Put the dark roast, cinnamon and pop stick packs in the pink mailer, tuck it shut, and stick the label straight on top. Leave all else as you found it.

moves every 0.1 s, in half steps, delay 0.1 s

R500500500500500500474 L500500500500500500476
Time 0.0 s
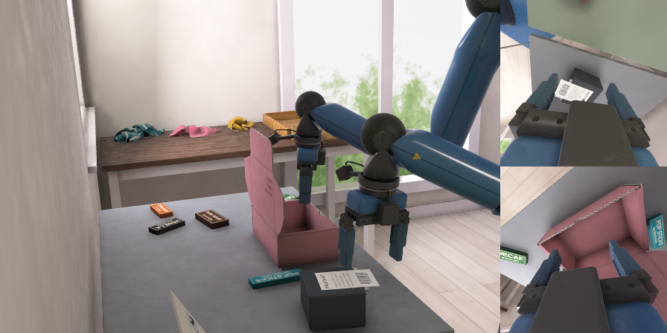C515 R532624621491600504493503400094e606591586 L553616501492600503407494463094e631584484

R504500492496494496500 L502498496498504502500
R510504478488488490500 L504498488496508504500
R515508456488472492500 L506498482498514504500
R519508436492454502500 L505496476498520506500
R522506422494440510500 L505494470498526508500
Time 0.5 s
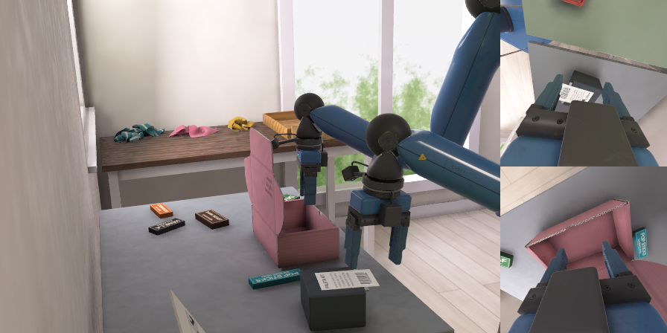C515 R535625614496600496510496401068e606591585 L554616498490599502405491471071e633585483

R526502413496428514500 L507494468498532510500
R526496413498422516500 L509494468496538512500
R524492417498422518500 L509494466496540514500
R520488424500422520500 L507494466494542514500
R518486428502422520500 L505494466492544514500
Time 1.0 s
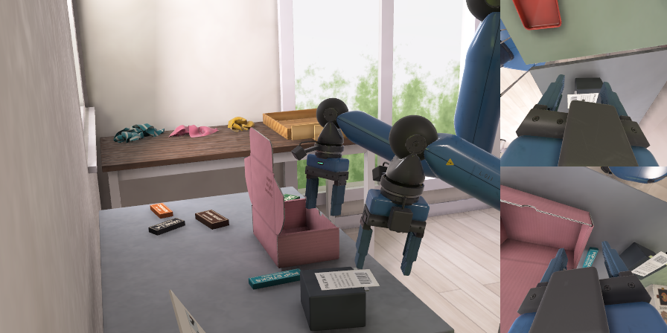C515 R541625593488599488567500426068e620594577 L556614490481598504402481501070e640589479

R519484432502424520500 L505494466492546514500
R519482432504424522500 L507494468490546516500
R519480434507424524500 L505492468488544516500
R519480436509424524500 L505492468488544516500
R519480438509424526500 L507494470486544516500
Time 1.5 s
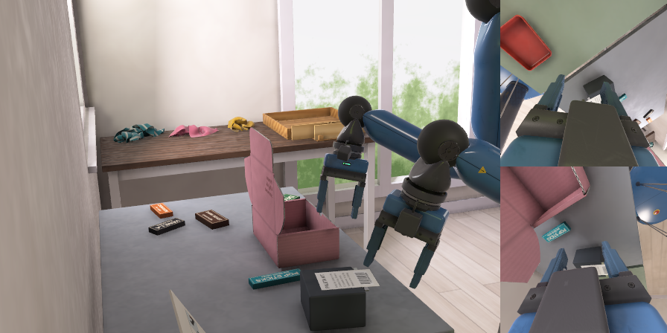C515 R547620573479596480598520491068e632595574 L557613481469595507416469544070e648591476

R519478440511424526500 L507494470486542516500
R517476440513426528500 L505494470486542518500
R517476438513426528500 L505494468484542518500
R519478438515428528500 L505494468482542518500
R521478440517428530500 L507494468480540518500
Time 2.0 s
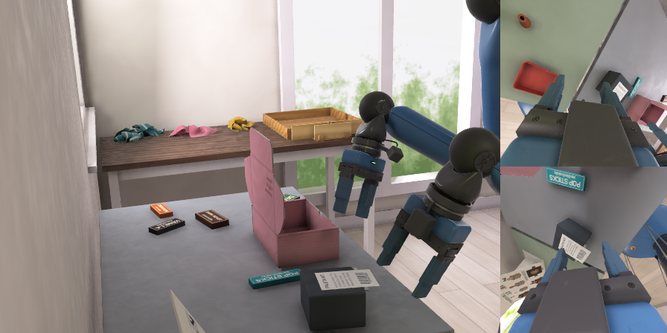C515 R552614556471592473570540560068e641594574 L559611472457590510447466578070e656593474

R523478438517428532500 L507492468480540518500
R525482437517428532500 L507492466480540518500
R531486437519430532500 L507492466478538518500
R537490435521430532500 L507492466478536516500
R547502441521430534500 L507492466478534516500
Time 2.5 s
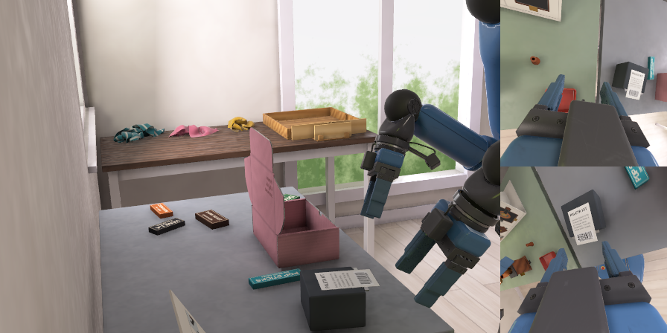C515 R560608537465587466494535594068e648593580 L561609462445583512491480597070e663594473

R557518453521432534500 L507494468480530514500
R561530471519438532500 L507494472484524512500
R556538491517446528500 L507494474486520510500
R546540503515458524500 L506494478488516510500
R534534509510470518500 L504496482492512508500
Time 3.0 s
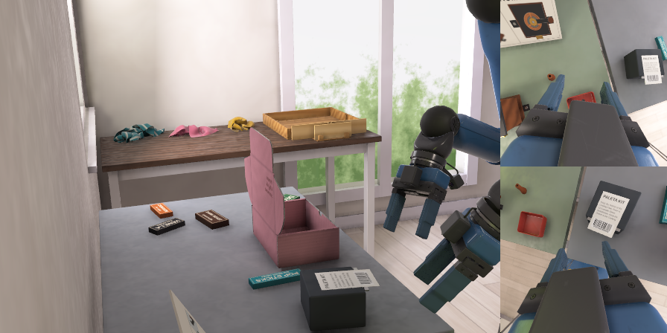C515 R576615528462583460435507576068e660587595 L564607453439578514517496598070e667595473

R520522508506482510500 L502498488494506504500
R508510502
R500502500
hold
hold
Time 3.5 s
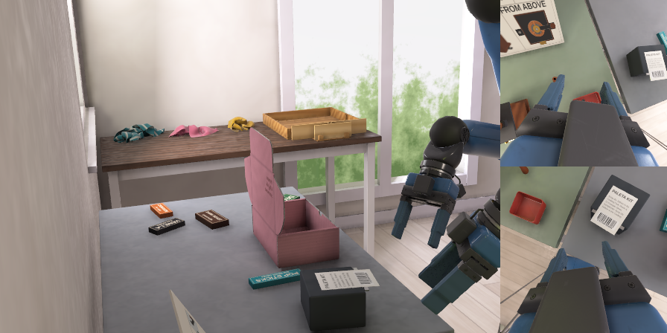C515 R579620529461582458427500568068e666583601 L564607451437576513521500598070e668595473

B500499500
B499496501
B499491502
B498487503
B497483505
B497478506
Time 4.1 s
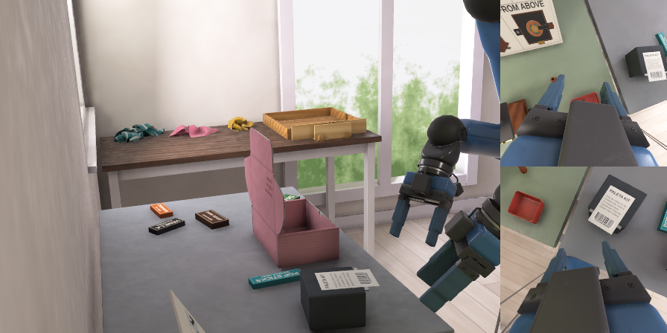C515 R578619532461582458427500568068e664583605 L564607454437576513520500598070e667595476

B497474506
L500500502 B496471507
B495468508
B495464509
B494461510
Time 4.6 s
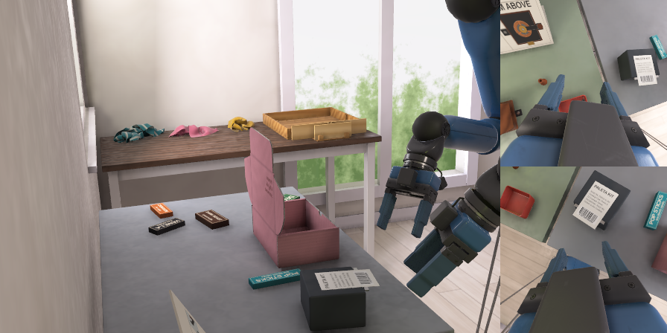C515 R575619543462582457425500566068e658583619 L562607464437576512518500598070e664595491

B494458511
B494456511
B493453511
B493451512
B493449513
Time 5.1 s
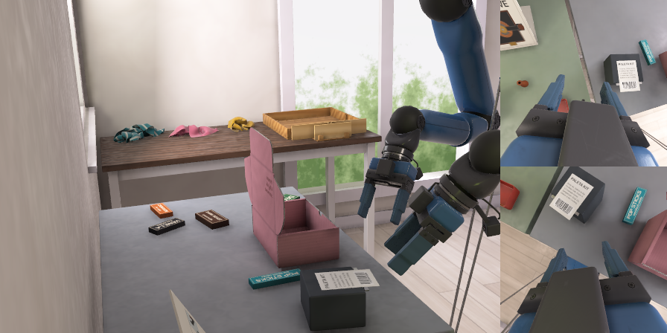C515 R568619561464582456423500563068e648583642 L558607482436576509514500599070e659595514

B493448513
B493447513
B493446513
B492446514
B492446514
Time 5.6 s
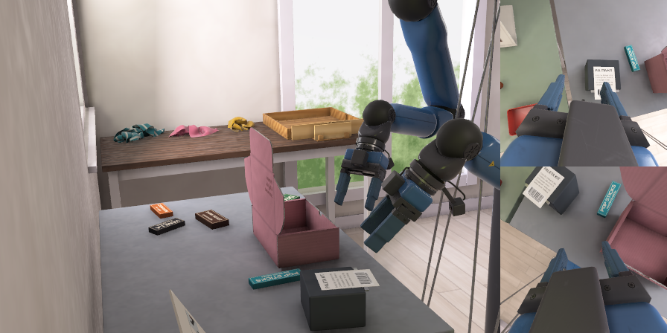C515 R557619587466582454419500559068e634583669 L552607507436576505509500600070e652595542

B493446513
B493447513
B493448513
B493449513
B493451512
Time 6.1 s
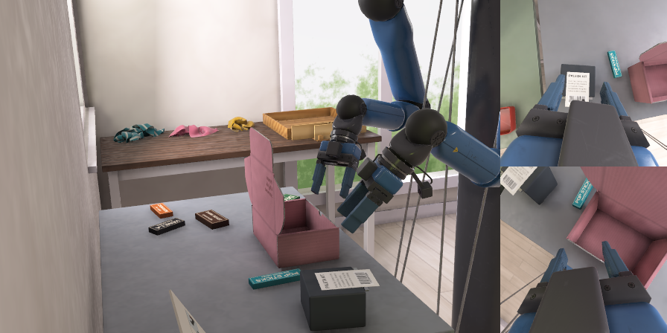C515 R547619608468582452416500555068e618583696 L545607528436576502504500600070e643595570

B493453512
B493455511
B494457511
B495461510
B495464509
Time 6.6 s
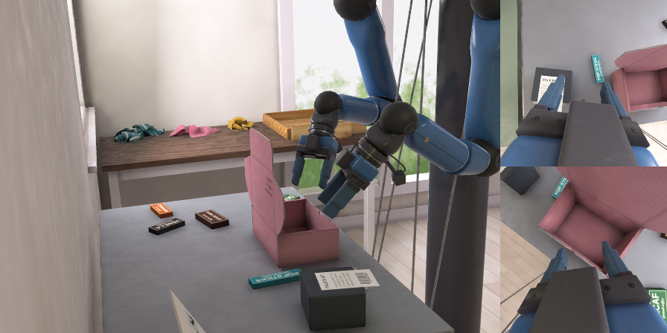C515 R535619629471582451414500551068e603583718 L537607550435576499499500600070e633595594

B495467508
B496470507
B496474506
B496478506
B497482505
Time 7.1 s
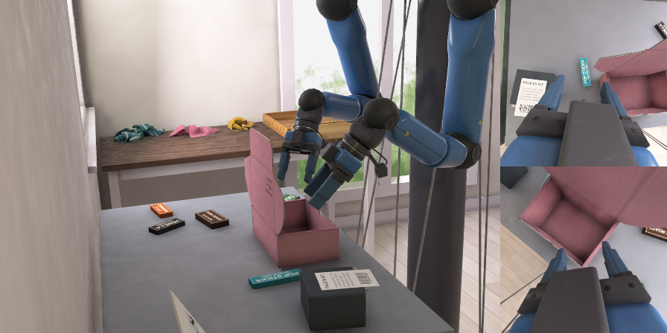C515 R526619642472582450412500548068e592583733 L531607563436576497496500600070e626595610

B498487503
B499491502
B500495501
hold
hold
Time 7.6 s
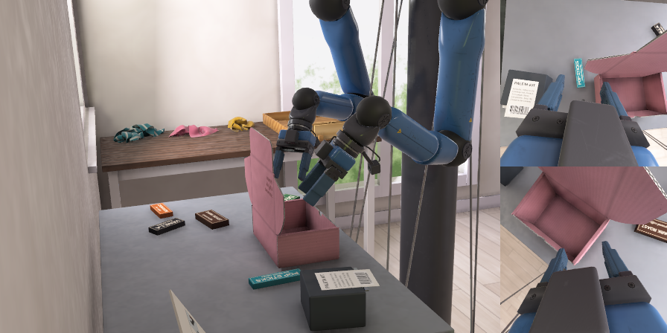C515 R523619647473582449412500547068e588583739 L529607568436576496495500600070e624595616

hold
hold
hold
hold
R482500514500508500500
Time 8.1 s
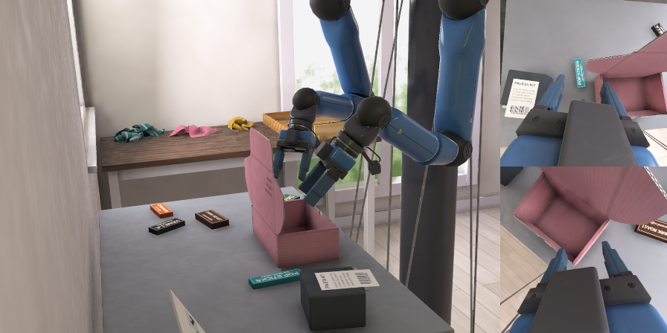C515 R524619647473582450412500547068e588583739 L529607568436576496495500600070e624595616

R465500531500520500500
R447500547502532500500
R433500559502542498500
R423500570502554498500
R418502574502562500500
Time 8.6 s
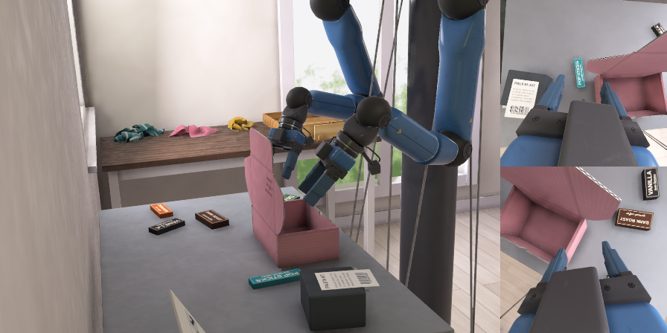C515 R514619655465582456422500562068e595583732 L529607568436576496495500600070e624595616

R414504572502568500500
R411504570502570498500
R409504566502572498500
R407508562502576500500
R405510550502576500500
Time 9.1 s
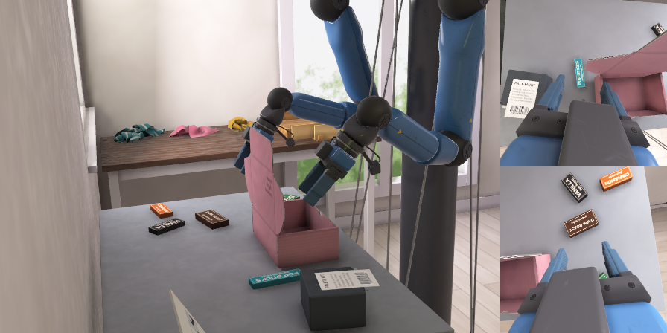C515 R488621676447584488479500598068e589589718 L529607568436576496495500600070e624595616

R403512536500574500500
R400514522500572502500
R400516512502570502500
R402512508502566502500
R402508510502562502500
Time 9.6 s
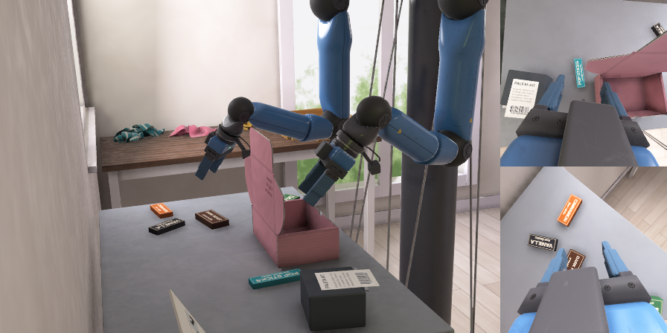C515 R461625685451584526547500588068e559595703 L529607568436576496495500600070e624595616

R402506514502556502500
R404506514502552502500
R412512514502544502500
R424520516502534502500
R448528513500518502500
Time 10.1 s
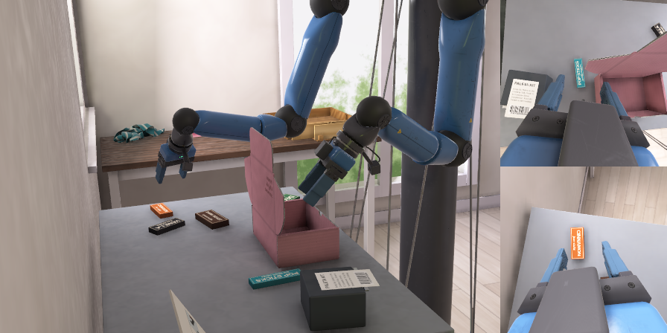C515 R437627688468582547583500556068e526587689 L529607568436576496495500600070e624595616

R472528511500506502500
R490518506
hold
hold
hold
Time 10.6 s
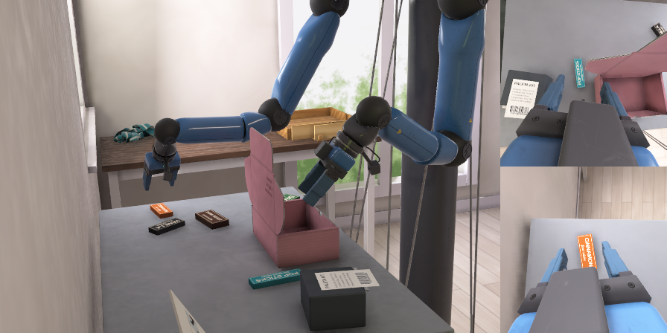C515 R427633691474582552589500545068e517582688 L529607568436576496495500600070e624595616

R496520506
R490540514
R488552522498500500500
R489556524
R490550520
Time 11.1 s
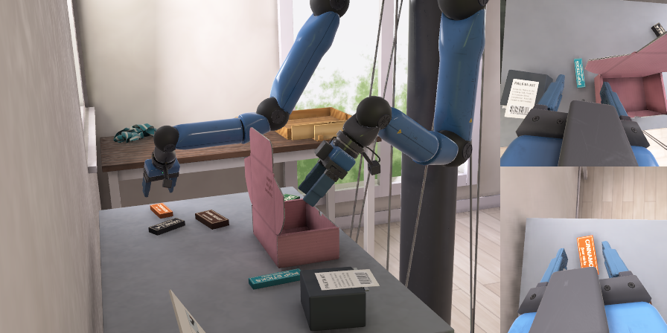C515 R425641694474582551589500545068e515582688 L529607568436576496495500600070e624595616

R492540516
R494534512
R496530508500500500468
R498516504
R500506502
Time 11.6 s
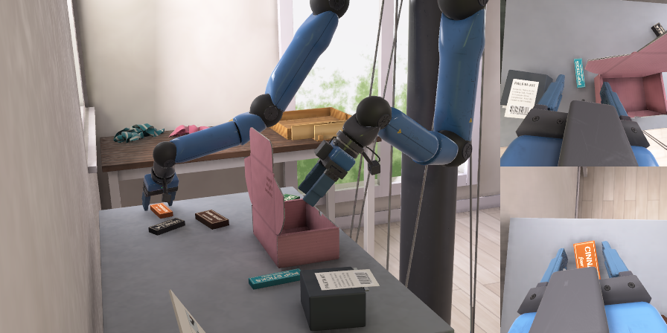C515 R423652698474582551589500545068e511579689 L529607568436576496495500600070e624595616

hold
hold
hold
hold
hold
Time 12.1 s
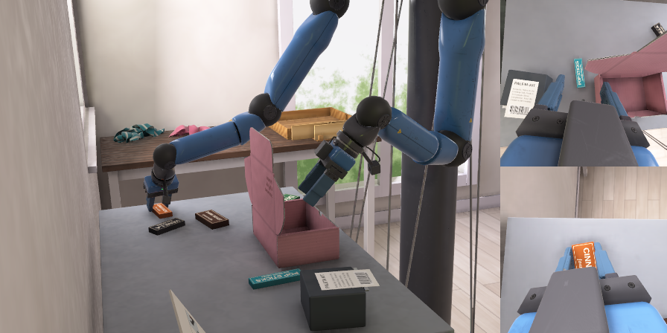C515 R423653698474582551589500545040e510579689 L529607568436576496495500600070e624595616

R500500500500500500493
R500500500500500500504
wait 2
R502478500
R508454498
R526438491500498500500
R550432485500494500500
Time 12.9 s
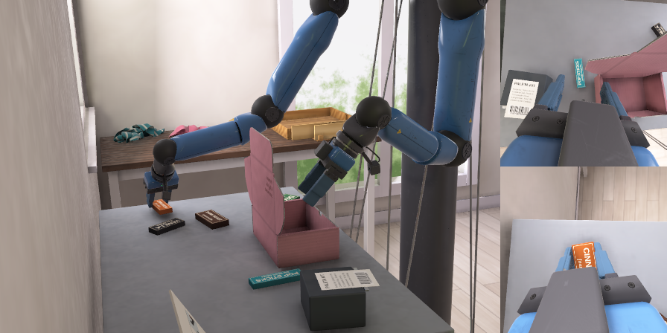C515 R423649698474582551589500546040e513581690 L529607568436576496495500600070e624595616

R574444476500480500500
R589462468502464500500
R597472466502454500500
R595474464500448500500
R595474462500442498500
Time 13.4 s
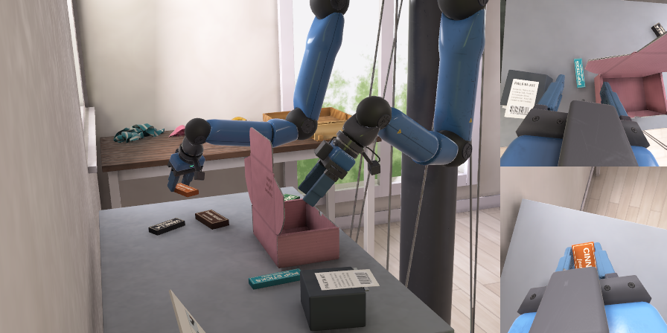C515 R441636692464582544578501563040e540592695 L529607568436576496495500600070e624595616

R595474460502438500500
R597474460500436500500
R597474458500432500500
R597476454500428500500
R599476450500428500500
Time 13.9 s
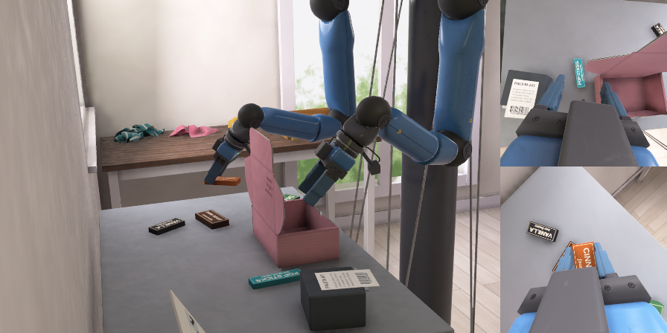C515 R468628681446582517531500595040e572594710 L529607568436576496495500600070e624595616

R599478444500426500500
R597480438498424500500
R593482430498424500500
R586486420498424500500
R574492406500424500500
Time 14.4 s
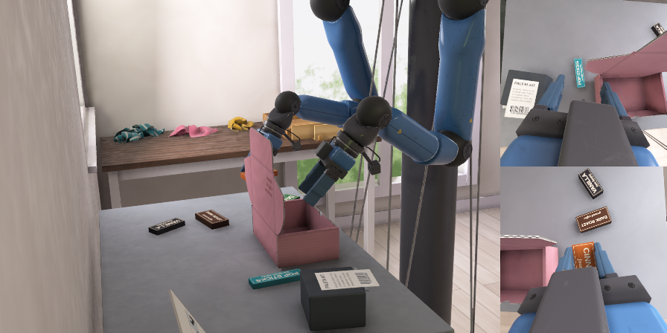C515 R495622667447582478462500593040e592586726 L529607568436576496495500600070e624595616

R562498395500426498500
R552504389498428498500
R544506389498428498500
R544508389500432500500
R544508389500436500500
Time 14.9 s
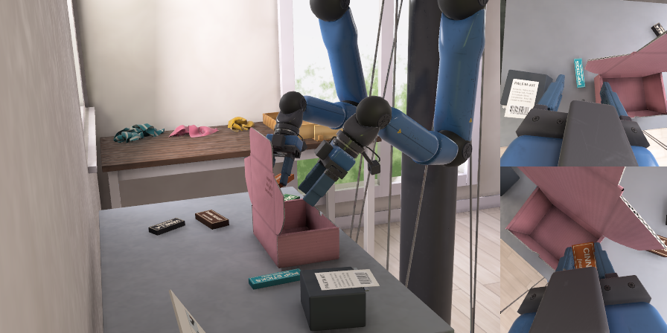C515 R515621637477582447408500540040e581590726 L529607568436576496495500600070e624595616

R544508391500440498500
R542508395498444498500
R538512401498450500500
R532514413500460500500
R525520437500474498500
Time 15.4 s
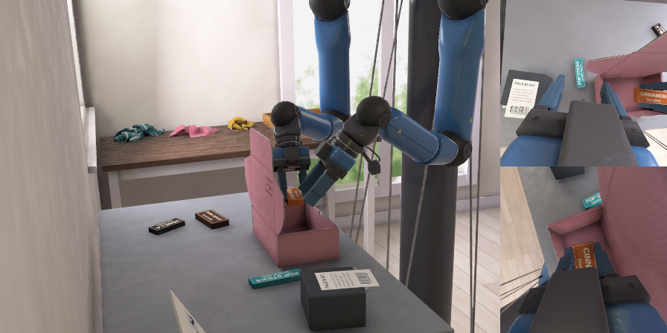C515 R527623608507582443401500487040e563595708 L529607568436576496495500600070e624595616

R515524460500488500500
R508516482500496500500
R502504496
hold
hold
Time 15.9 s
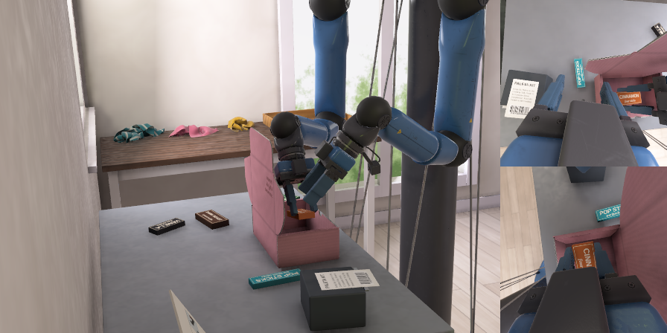C515 R531628599515582445403500474040e559595701 L529607568436576496495500600070e624595616

hold
hold
R500518500
R500526500
R500516502
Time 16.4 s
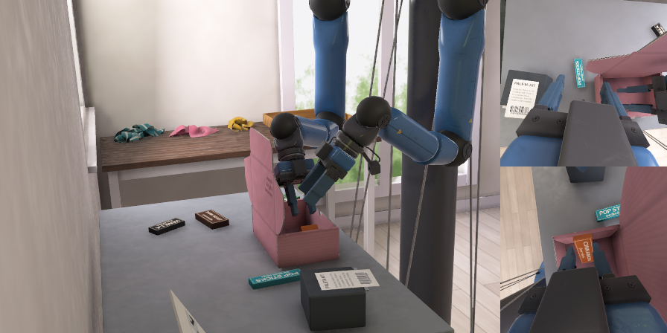C515 R531629599515582444403500474034e559595701 L529607568436576496495500600070e624595616

R500502500
hold
R500500500500500500530
hold
hold
hold
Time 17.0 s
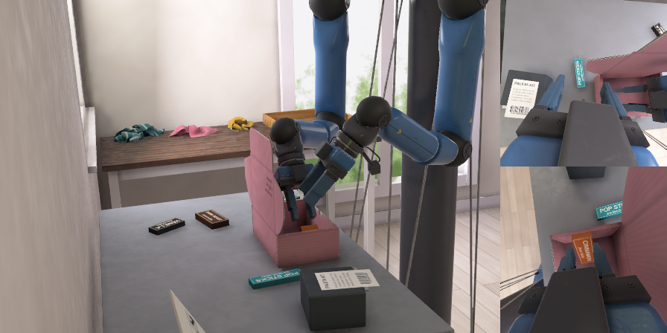C515 R531631599515582444403500474035e559595701 L529607568436576496495500600070e624595616

hold
hold
hold
R500508500492500498500
R502520502484500496500
R502530504478500492500
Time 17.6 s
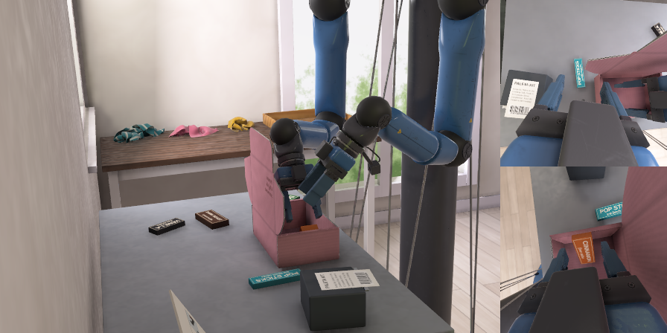C515 R531631599515581444403500474064e560595702 L529607568436576496495500600070e624595616

R504534504472498493500
R504532498478500494500
R504526490488500496500
R504524486
R504522486
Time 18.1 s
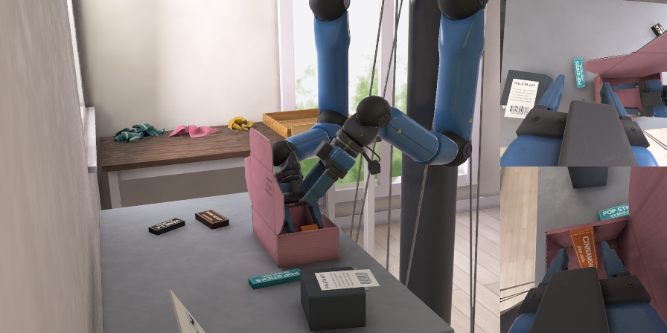C515 R532641598521567429404501473064e563595707 L529607568436576496495500600070e624595616

R502512490
hold
hold
R502500502500500500472
R502500500
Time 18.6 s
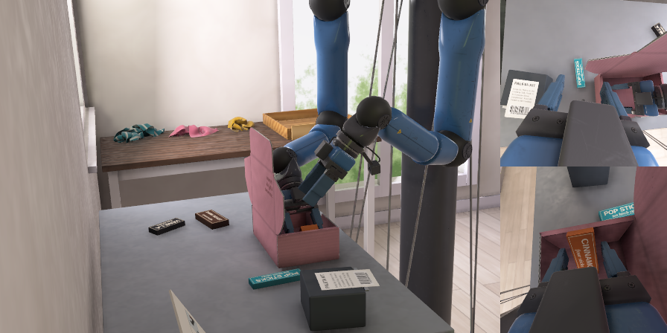C515 R532644596521567429404501473064e562595706 L529607568436576496495500600070e624595616

hold
hold
hold
R500500500500500500492
hold
hold
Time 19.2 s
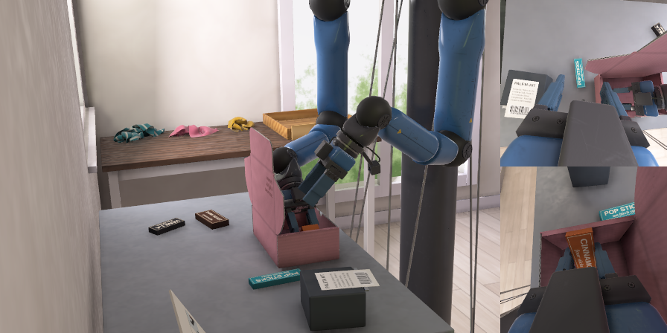C515 R532644596521567429404501473040e562595706 L529607568436576496495500600070e624595616

R498498508512500504504
R494496516524500507500
R494500516532502509500
R494504514538502509500
R494508512540500509500
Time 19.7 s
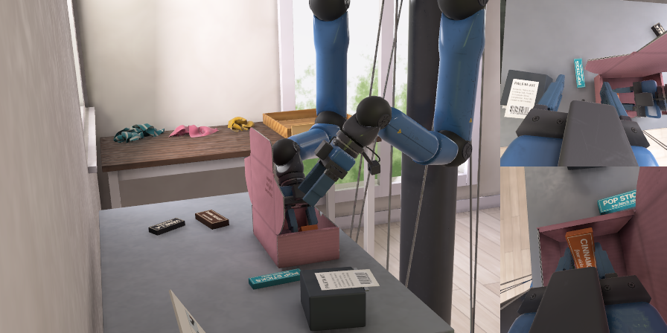C515 R531644599516580443403501474040e561595704 L529607568436576496495500600070e624595616

R496510512540500509500
R496514510538500509500
R496516510538500511500
R496518512540500511500
R496518512540500509500
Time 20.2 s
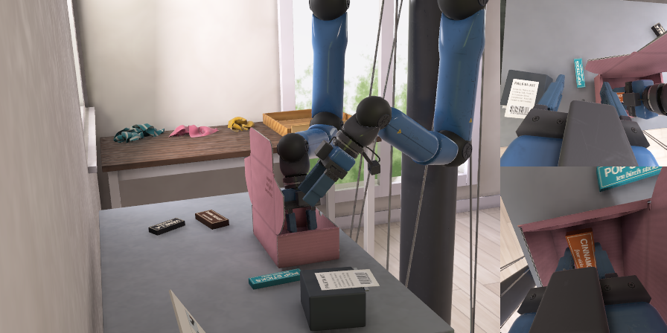C515 R530647602507596473403500475040e556594692 L529607568436576496495500600070e624595616

R496520512538500509500
R496522512536500509500
R496522510526500507500
R498516510516500504514
R500508508508500502500
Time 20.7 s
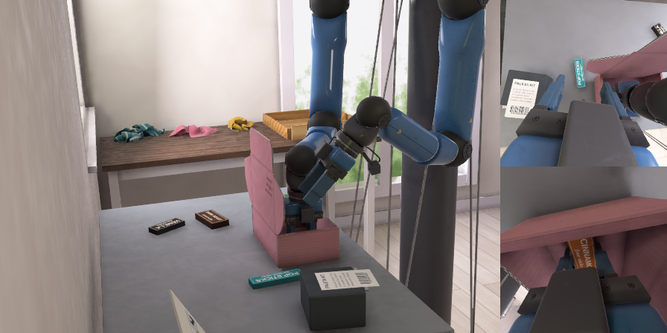C515 R529654605498600508403500475040e553591678 L529607568436576496495500600070e624595616

hold
hold
R500500500
hold
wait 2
R498478500498500502500
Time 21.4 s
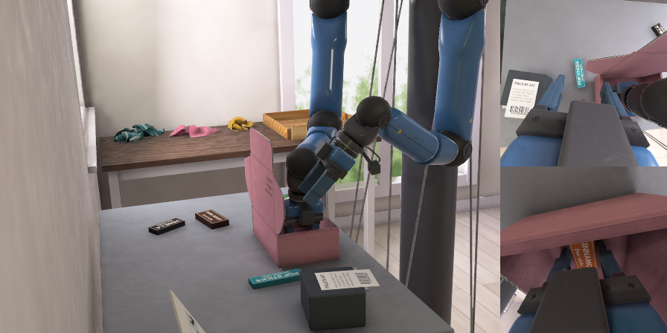C515 R529654606497599510403500475054e553591677 L529607568436576496495500600070e624595616

R498454500496500504528
R500432500
R500418506500504502500
R495416526496522500500
R491428550492544498500
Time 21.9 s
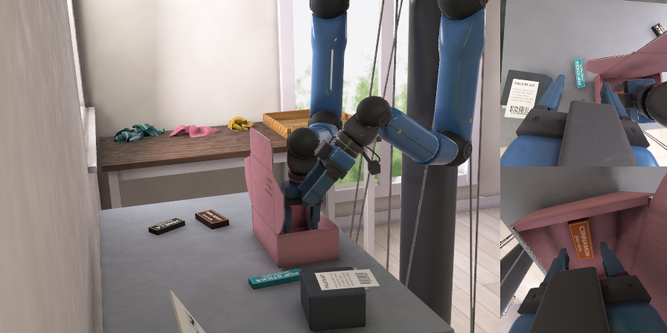C515 R528640606495600507403497476069e553591678 L529607568436576496495500600070e624595616

R486458576490558496500
R482484594490566494500
R480496598490572494500
R482500594490576492500
R482502590490576490500
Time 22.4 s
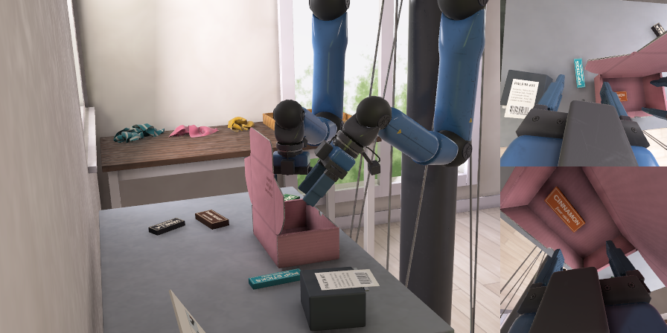C515 R524629627501600499405501531082e557595696 L529607568436576496495500600070e624595616

R482500586490576490500
R482500584490576488500
R480500582490574484500
R474502583490572482500
R466506581492572480500
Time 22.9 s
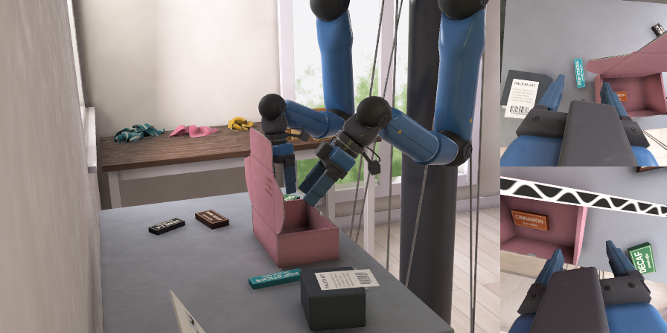C515 R518629651507599485452517586082e570594712 L529607568436576496495500600070e624595616

R456508575491572476500
R445512569491572474500
R429518554493570470500
R417524538495566468500
R406526518495562466500
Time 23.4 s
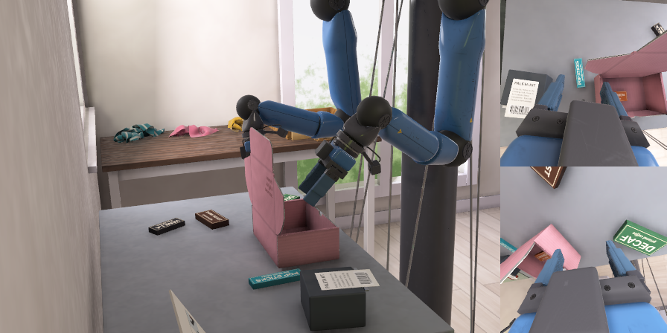C515 R504632670515594468523528593082e572594706 L529607568436576496495500600070e624595616

R402524500495558464500
R400516494497552464500
R402504494499546466500
R410482496501540468500
R426470498501532474500
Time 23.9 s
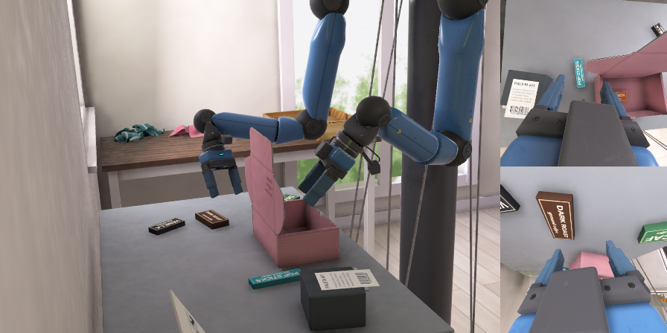C515 R477637671526585455575512565082e542593702 L529607568436576496495500600070e624595616

R452486495502520484500
R478510490500508494500
R494512494500504498500
hold
hold
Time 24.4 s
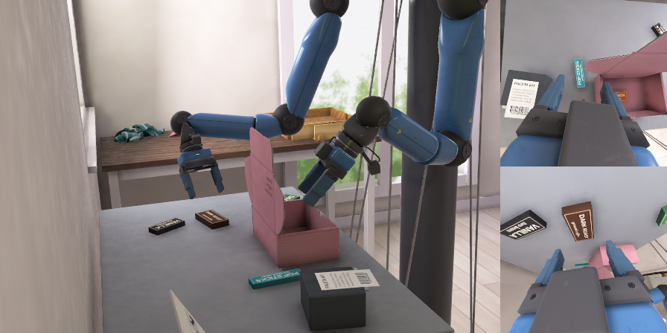C515 R466636669530582451586500551082e528589702 L529607568436576496495500600070e624595616

hold
R504516494
R508534486
R510546482
R510550482
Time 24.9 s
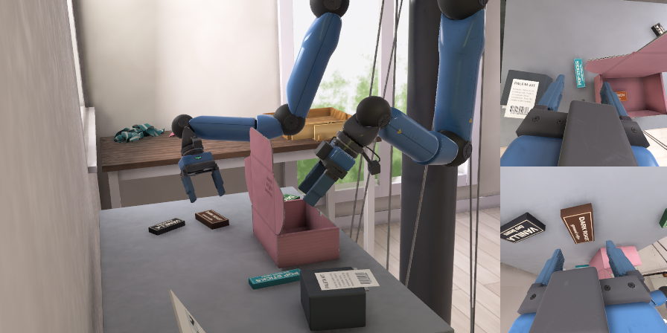C515 R466639668530582451586500551082e529589702 L529607568436576496495500600070e624595616

R510544484
R508534488
R506530490
R506526492500500502468
R504516496
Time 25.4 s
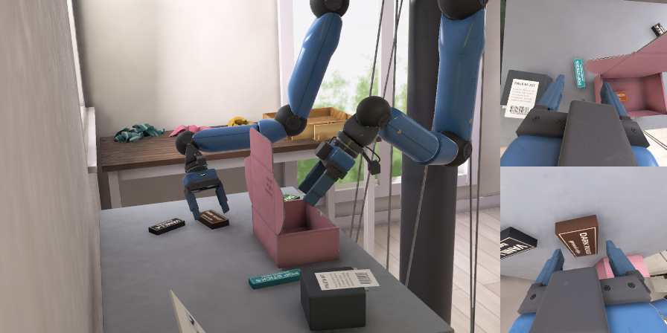C515 R469651664530582451586500551082e530590700 L529607568436576496495500600070e624595616

R500508498
hold
hold
hold
hold
